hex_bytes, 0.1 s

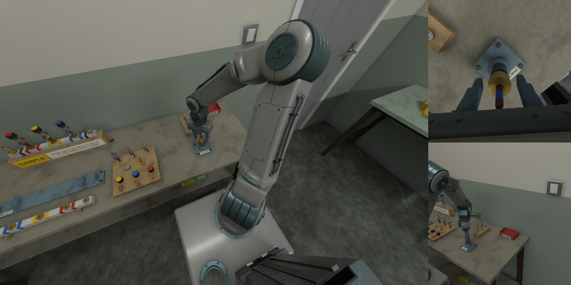R -64 570 453, 0 100 -2, 94 -1 -33, 54. Camera 664, 0 80 60, 100 0 0

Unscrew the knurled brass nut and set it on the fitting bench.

8008037FA800800800E05
